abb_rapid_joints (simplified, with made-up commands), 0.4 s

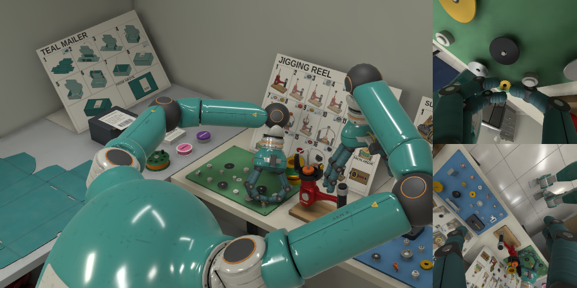R joints 133 67 -69 99 113 -106 -89, 482 -156 254, 1 0 -100, -90 43 0, 126, tips 0 -75 146, 12 74 147, -12 74 147. L joints 100 61 -72 81 -62 94 8, 494 178 8, -46 -26 -85, 77 -59 -24, 7, tips 0 15 130, 12 -15 131, -12 -4 129. Torso joints 355. Base. Camera -536 -1011 1153, 51 69 -52, 77 -63 -8
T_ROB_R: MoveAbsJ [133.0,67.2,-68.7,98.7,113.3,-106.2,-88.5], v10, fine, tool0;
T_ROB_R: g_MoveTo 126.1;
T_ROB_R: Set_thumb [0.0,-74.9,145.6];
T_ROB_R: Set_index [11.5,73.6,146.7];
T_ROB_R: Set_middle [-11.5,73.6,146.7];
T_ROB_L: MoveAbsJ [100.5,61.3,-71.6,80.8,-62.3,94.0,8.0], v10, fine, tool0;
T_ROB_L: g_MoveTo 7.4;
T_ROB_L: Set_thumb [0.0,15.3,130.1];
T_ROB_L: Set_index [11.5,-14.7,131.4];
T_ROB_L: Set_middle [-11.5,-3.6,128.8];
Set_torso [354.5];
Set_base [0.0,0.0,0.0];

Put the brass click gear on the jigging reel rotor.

T_ROB_R: MoveAbsJ [132.8,67.3,-68.8,98.8,113.2,-106.1,-88.6], v10, fine, tool0;
T_ROB_L: MoveAbsJ [104.1,64.7,-70.7,88.2,-64.7,93.4,9.7], v100, fine, tool0;
T_ROB_L: g_MoveTo 0.0;
T_ROB_L: Set_thumb [0.0,10.5,127.8];
T_ROB_L: Set_index [11.5,-9.4,128.8];
T_ROB_L: Set_middle [-11.5,-3.9,129.0];
Set_torso [355.6];
Set_base [0.2,0.0,0.0];
